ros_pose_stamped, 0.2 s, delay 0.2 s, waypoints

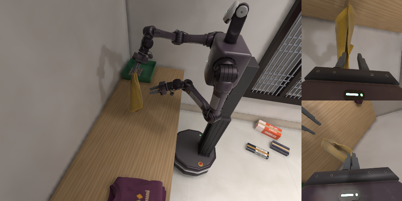R 636 93 505, 32 44 -83, 51 66 55, 3. L 511 102 342, 92 15 -37, -16 99 0, 36. Base. Camera 338 998 1145, 14 -70 -70, -98 -21 2
right_pose: {position: {x: 0.6362, y: 0.0933, z: 0.5050}, orientation: {x: 0.308, y: 0.907, z: 0.274, w: 0.085}}
right_gripper: {position: 0.0031}
left_pose: {position: {x: 0.5111, y: 0.1016, z: 0.3423}, orientation: {x: -0.067, y: 0.826, z: 0.046, w: 0.558}}
left_gripper: {position: 0.0356}
base: {forward: 0.0000, left: 0.0000, turn_left: 0.000}

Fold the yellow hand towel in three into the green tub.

right_pose: {position: {x: 0.6364, y: 0.0945, z: 0.5048}, orientation: {x: 0.309, y: 0.907, z: 0.274, w: 0.085}}
right_gripper: {position: 0.0000}
left_pose: {position: {x: 0.5113, y: 0.1603, z: 0.3448}, orientation: {x: 0.094, y: 0.822, z: -0.063, w: 0.558}}
left_gripper: {position: 0.0327}
base: {forward: -0.0002, left: -0.0002, turn_left: 0.000}
